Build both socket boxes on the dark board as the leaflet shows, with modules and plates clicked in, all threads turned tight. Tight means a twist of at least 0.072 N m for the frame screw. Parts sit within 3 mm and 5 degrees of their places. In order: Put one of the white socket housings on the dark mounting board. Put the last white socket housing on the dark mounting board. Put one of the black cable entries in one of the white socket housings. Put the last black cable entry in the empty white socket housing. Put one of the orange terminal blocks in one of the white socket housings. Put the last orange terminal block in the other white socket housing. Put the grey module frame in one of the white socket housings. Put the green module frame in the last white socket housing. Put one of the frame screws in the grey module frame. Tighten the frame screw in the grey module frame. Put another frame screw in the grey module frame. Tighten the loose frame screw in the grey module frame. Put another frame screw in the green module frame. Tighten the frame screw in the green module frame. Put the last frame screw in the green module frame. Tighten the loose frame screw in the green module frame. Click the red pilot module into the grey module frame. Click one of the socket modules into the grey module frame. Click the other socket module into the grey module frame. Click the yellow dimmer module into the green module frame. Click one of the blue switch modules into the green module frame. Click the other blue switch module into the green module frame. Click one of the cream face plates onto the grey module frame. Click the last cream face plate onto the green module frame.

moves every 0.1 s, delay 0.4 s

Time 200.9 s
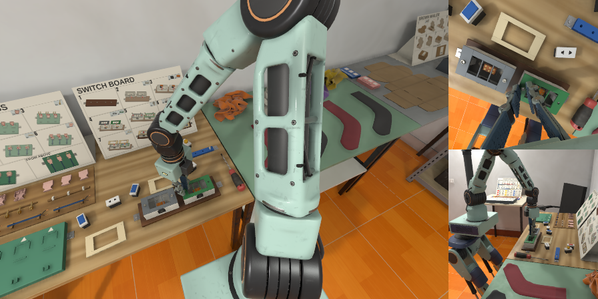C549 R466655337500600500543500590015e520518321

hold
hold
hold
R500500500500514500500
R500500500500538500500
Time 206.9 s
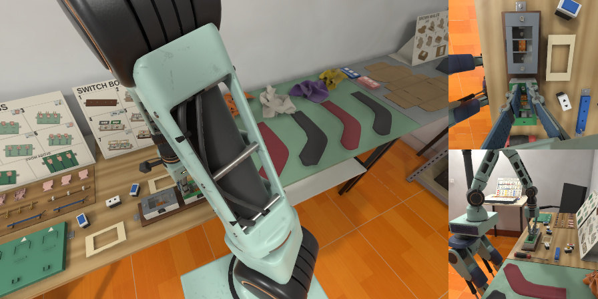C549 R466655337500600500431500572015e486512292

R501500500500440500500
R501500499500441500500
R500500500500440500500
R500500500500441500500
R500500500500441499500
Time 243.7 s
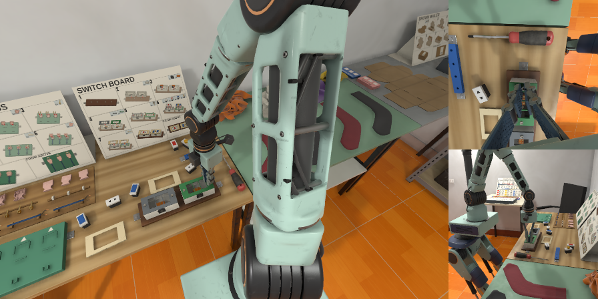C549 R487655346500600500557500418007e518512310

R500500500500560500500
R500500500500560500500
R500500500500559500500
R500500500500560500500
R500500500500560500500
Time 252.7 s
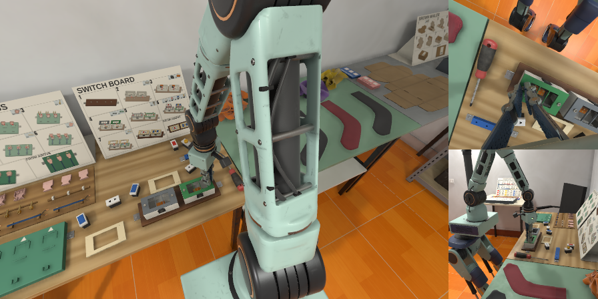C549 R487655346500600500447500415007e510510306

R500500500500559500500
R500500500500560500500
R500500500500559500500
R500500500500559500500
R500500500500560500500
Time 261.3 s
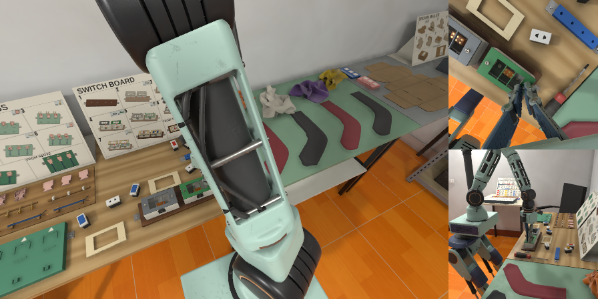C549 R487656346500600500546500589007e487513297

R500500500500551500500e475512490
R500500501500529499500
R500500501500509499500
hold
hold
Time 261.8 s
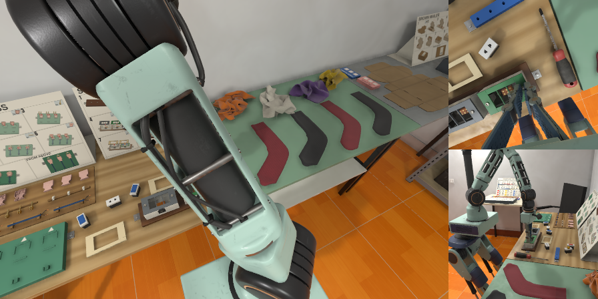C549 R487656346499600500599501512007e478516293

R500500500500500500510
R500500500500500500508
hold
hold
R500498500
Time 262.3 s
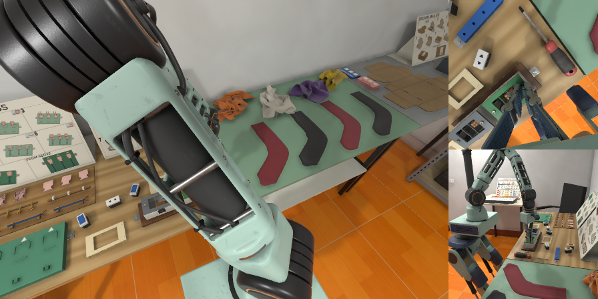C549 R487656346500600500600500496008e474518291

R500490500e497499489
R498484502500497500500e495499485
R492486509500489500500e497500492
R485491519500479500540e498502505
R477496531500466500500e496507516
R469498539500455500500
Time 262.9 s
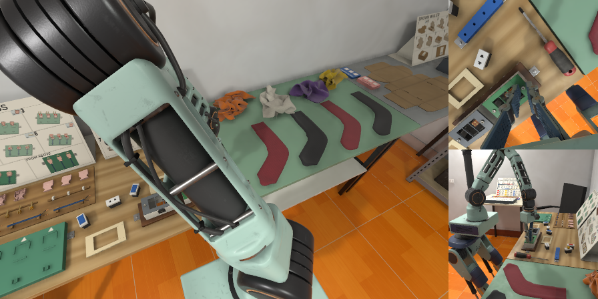C549 R487654346500600500600500496015e473518289

R465500544500450500500
R463500546500448500500
R463500547500448501500
R464500547500448501500
R464500547501447501500
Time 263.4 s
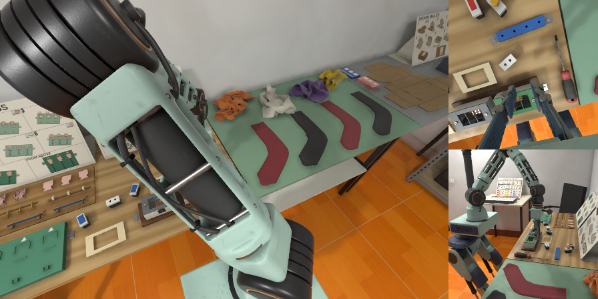C549 R475649361501600500585500552048e470523296

R464502545501449502500
R466508542501452502500
R472516536501460501500
R482523523501475501500
R492523510501489501500
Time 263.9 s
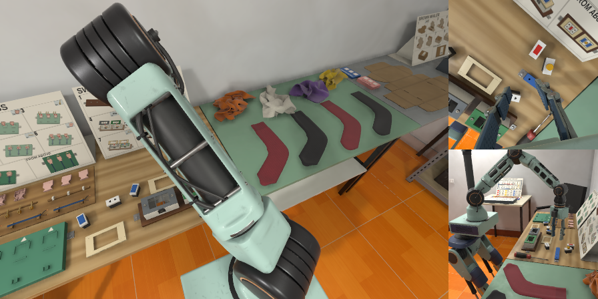C549 R458649384502600499513501599055e469532311

R498514503501496501500
hold
hold
hold
R500507499
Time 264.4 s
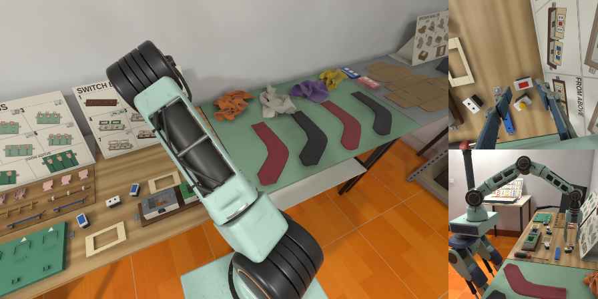C549 R446658399501600499454501589055e468547325

R501513499500501500500
R502511500
R501504500500500500460
R500500500500500500460
R500499500500500500460
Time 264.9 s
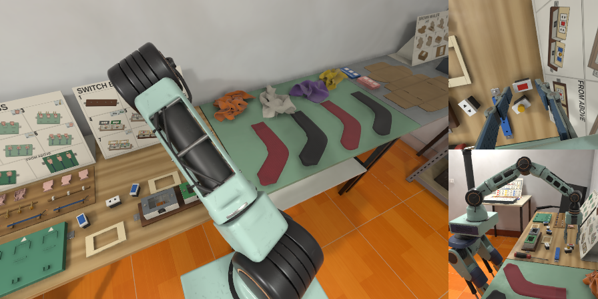C549 R446660399500600500453500589055e468547326

R500500500500500500460
R500500500500500500490
R500500500500500500490
R500498500500500500490
R500489499
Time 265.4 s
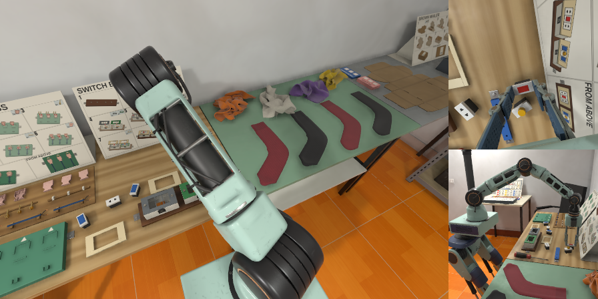C549 R446663399501600500454501589043e468549326

R500477496
R500465486
R500460474500501500500
R500468459
R500482448500502499500
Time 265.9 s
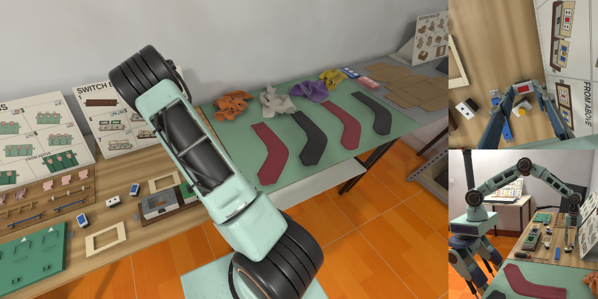C549 R446659399500600500454500589042e469546325

R500493443499502499500
R500498442499502500500e503475462
R500500441499502500500e505478463
R499500440
R499500441499502499500
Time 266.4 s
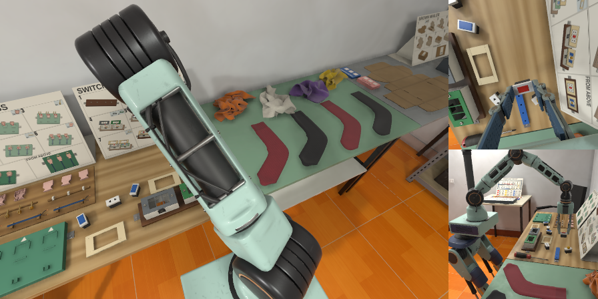C549 R446645382500600501456499590042e471530310

R500501442
R500501446499501500500
R500503450499501500500
R500505464
R500507480499501499500
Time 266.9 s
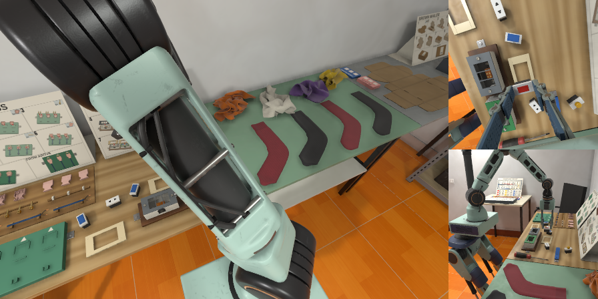C549 R446644348500600501459499591042e477515287

R500505492
hold
hold
hold
R499504500
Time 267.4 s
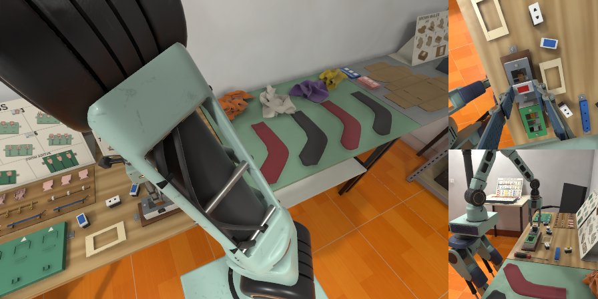C549 R446646329500600501461500592042e480512280

R499508500
R499509500
R500507500
R500504500
hold
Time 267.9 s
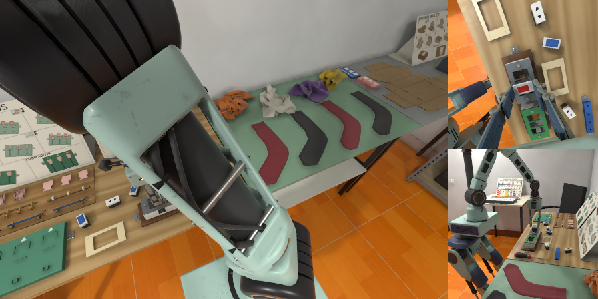C549 R445648328501600500461500592042e479512280

hold
hold
R500506500
R500512500
R500514500
R500512500
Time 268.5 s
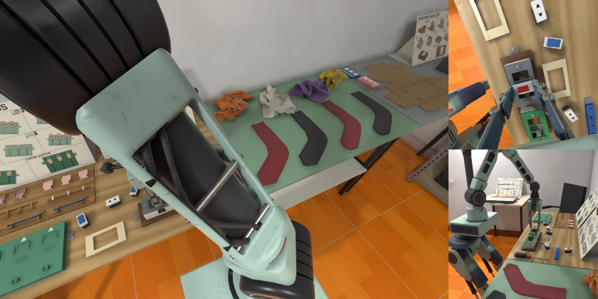C549 R445650328500600500461500592042e477513281

R501510500
R500511500
hold
hold
R500507500
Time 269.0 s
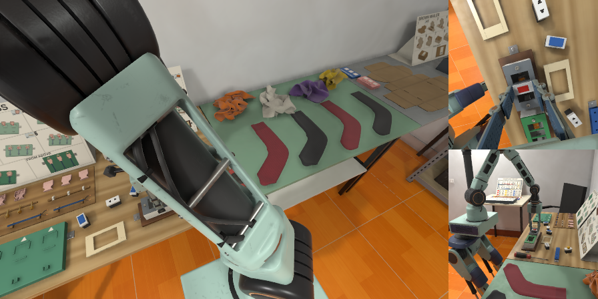C549 R445655328500600500461500592042e474516283

R501502500
R501500500
R500498500
R500497500
hold
hold
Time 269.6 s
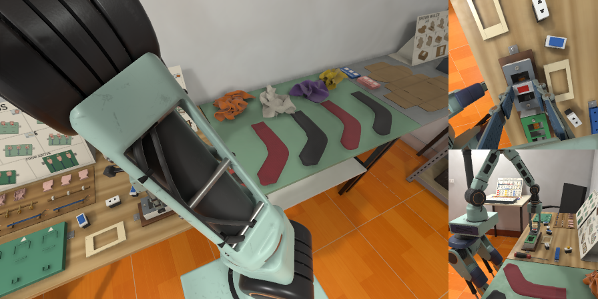C549 R445654328500600500461500592042e475515283

hold
R500502500
R500503500500500500510
R500502500500500500509
hold
hold
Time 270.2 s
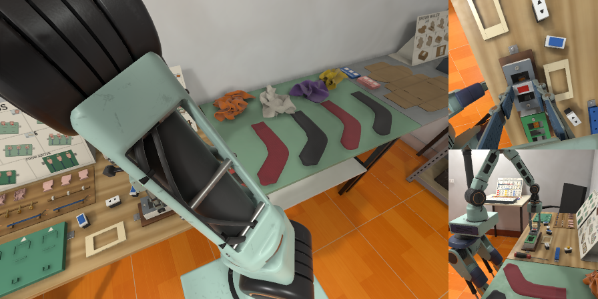C549 R445654328500600500461500592042e475515282

R500499500
R500492500
R498484500500498500500
R492485501500490500500
R483490502500481500504
R470495502500468499500
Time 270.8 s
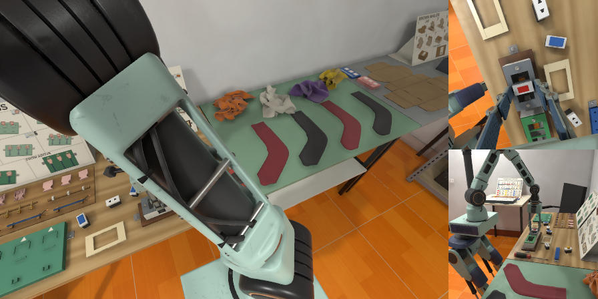C549 R445655328501600500461500592052e475515283

R460498503500456499500
R455500503500450500500
R455500503500448501500
R454500503500448501500
R454502504500449501500
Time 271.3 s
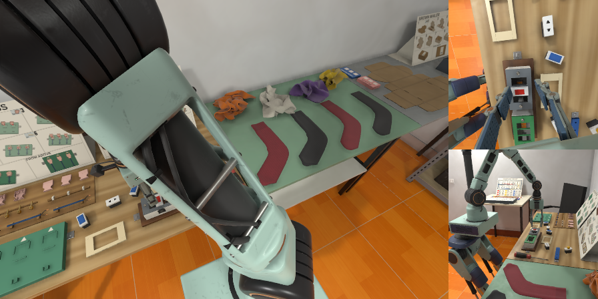C549 R438648329501600500436500577056e476514282

R457509503499452500500
R463517503499458500500
R475524502500472501500
R489525501500487502500
R497516500
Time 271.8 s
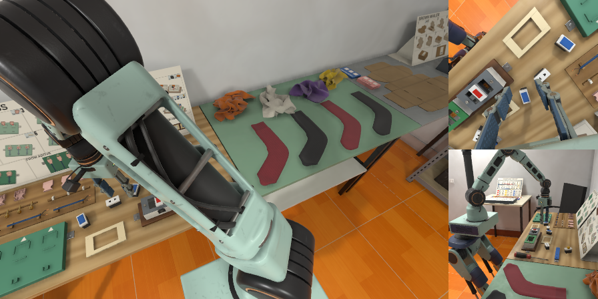C549 R413649331501600501400501492056e467522290

hold
hold
hold
R501507501
R500512501
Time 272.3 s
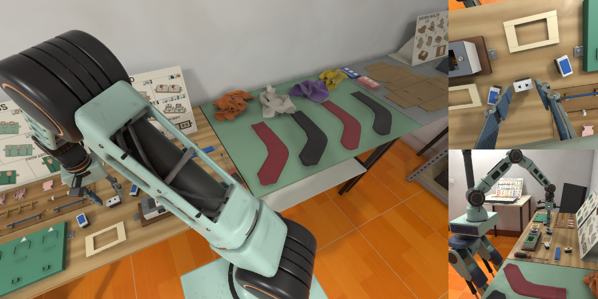C549 R402659331501600500414501450056e459532297

R500510501
R500502501501501500460
R500499500501501500460
R500500499500500500460
R500501500500500500460
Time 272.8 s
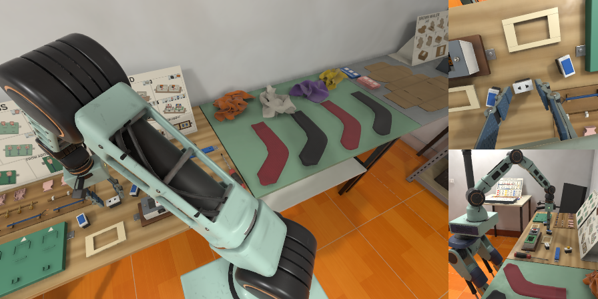C549 R402662332500600500413500450056e459534298

R500501500500500500490
R500501500500500500490
R500499500500500500490
R501489500500499500500
R502477500500497500500
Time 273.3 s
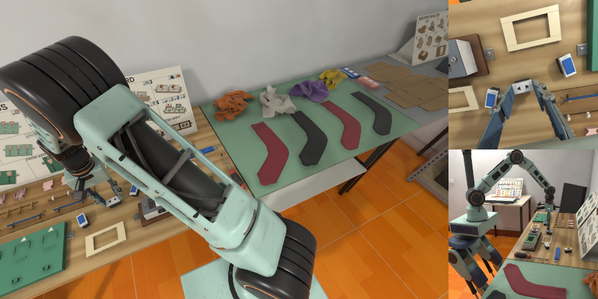C549 R402662332500600500413500451043e458534297

R507463499500491500500
R515457497499484499500
R527465496499471499500
R536480494500460499500
R541492494500454500500
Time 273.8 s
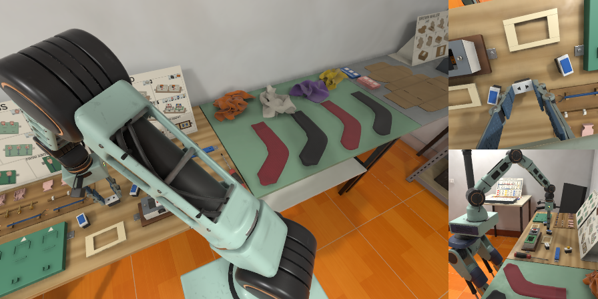C549 R402657332500600501414500449042e460531296

R542498493500453499500e529482500
R543501493500453499500e528485500
R541501493500454499500e527487500
R535502495499460499500
R527504496499468499500
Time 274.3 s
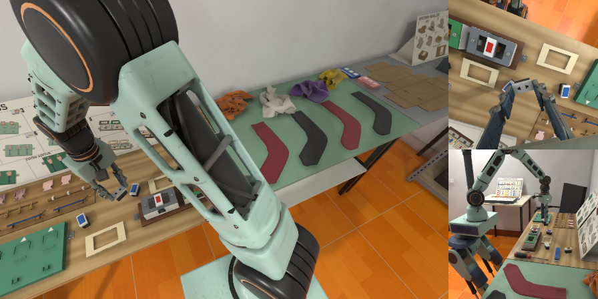C549 R418643329500600501457501410042e478517295

R517509497500481499500
R508511498500492500500
R502508499
hold
hold
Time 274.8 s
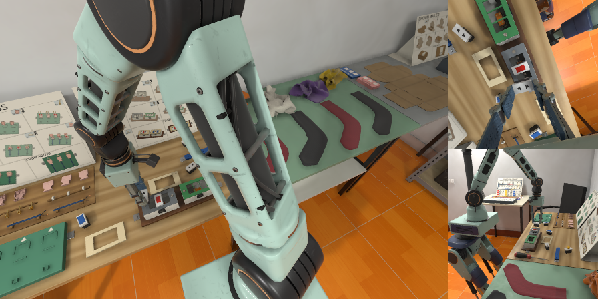C549 R437644326500600500533500405042e491511295

hold
R499501501
R499502501
R499504500
R500506500
R500507500
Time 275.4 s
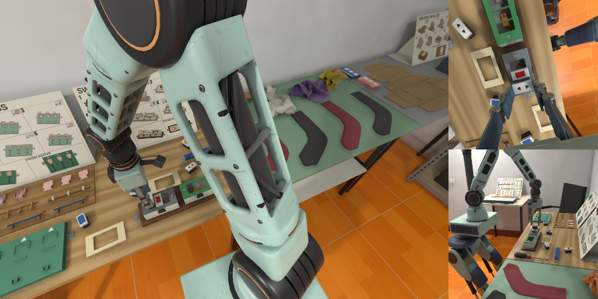C549 R440647325500600500539500408042e491511297

R500506500
R500504500
hold
hold
hold
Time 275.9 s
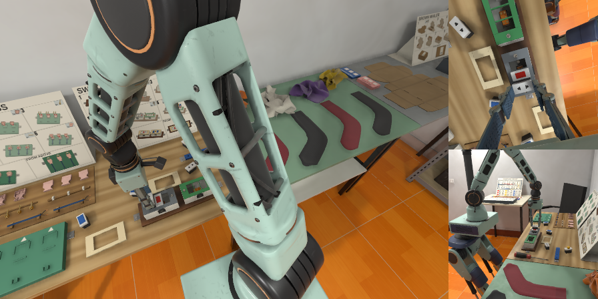C549 R439650325500600500539500408042e489513298

R500506500500500501500
R500512500
R500514500
R500512500
R500510500
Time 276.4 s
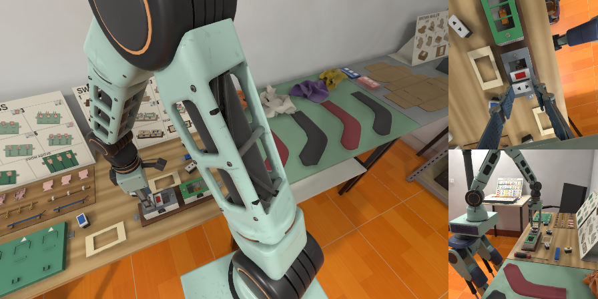C549 R439651326500600500539500408042e489513298

R500511500
R500512500
R500511500
R500507500
R500503500
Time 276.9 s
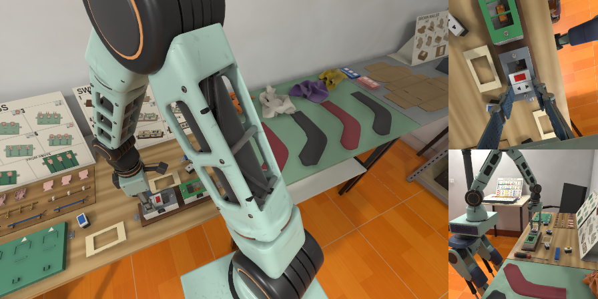C549 R439655326500600500539500408042e486515301

R500500500500500501500
R500498500
hold
hold
hold
R500501500
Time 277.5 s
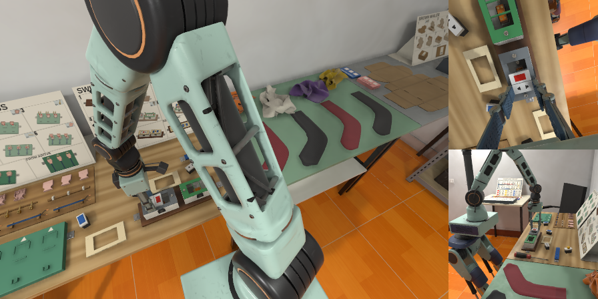C549 R439654325499600500539500408042e487514300

R499502500500500499510
R499502500500500499509
hold
hold
R500499500
R500492500
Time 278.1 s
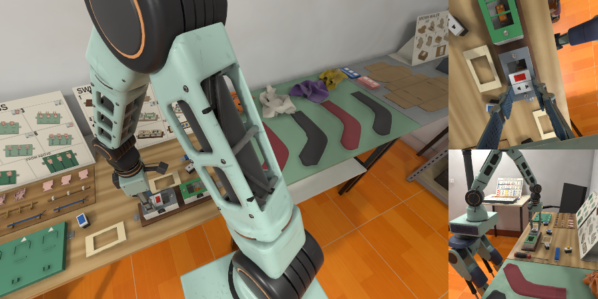C549 R439655325500600500539500408047e487515300

R501485501500501500500
R505485507500505500500
R510490515500511500504
R518495528499521500500
R526497539499530500500
R530499545500535500500
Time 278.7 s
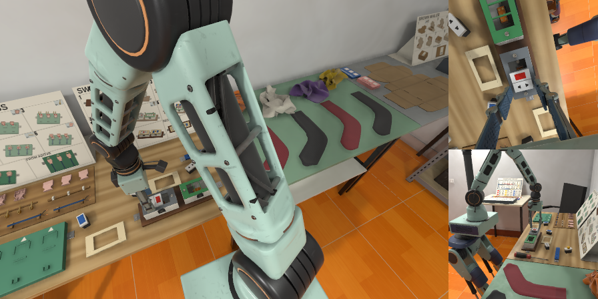C549 R439652326500600500539500408052e488513299

R532500547500536499500
R532501548500537499500
R532503548500537499500
R529510543501533499500
R524519536501527500500
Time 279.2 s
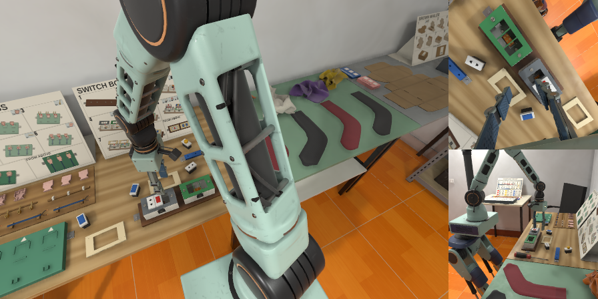C549 R450648342499600500496500400056e493513302

R515524523501517500500
R507524511501508500500
R501515502
hold
R500500500
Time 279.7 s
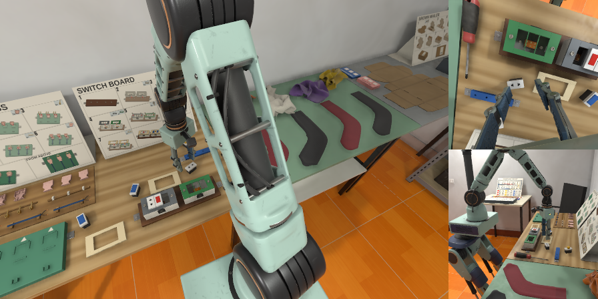C549 R466653365500600499438500422056e494518313

R500500500500500499500
hold
R500500500500500500500
hold
R500501500
